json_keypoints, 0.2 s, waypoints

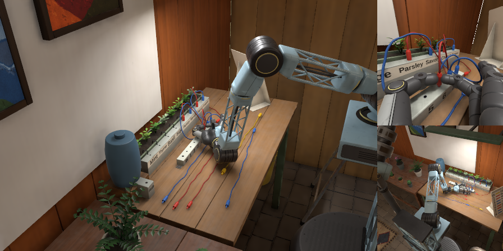R 790 42 858, 68 -73 -5, -73 -68 0, 4, tips 0 -16 157, 30 97 176, 0 11 160, -30 94 176. Base. Camera 168 1403 1750, 40 -76 -51, -90 -44 -3
{"arm": {"points": [708.2, 129.3, 864.8, 798.9, 50.1, 858.4, 781.6, 33.8, 858.4], "thumb": [0.0, -16.0, 157.0], "index": [30.3, 97.0, 175.8], "middle": [0.0, 11.1, 159.7], "ring": [-30.3, 94.3, 176.3]}, "base": [0.0, 0.0, 0.000]}

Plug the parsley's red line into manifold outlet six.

{"arm": {"points": [708.2, 129.4, 856.8, 797.6, 49.0, 850.2, 783.1, 35.3, 850.2], "thumb": [0.0, -3.6, 149.6], "index": [30.3, 97.4, 175.7], "middle": [0.0, -9.8, 146.2], "ring": [-30.3, 94.0, 176.4]}, "base": [0.1, 0.0, 0.000]}
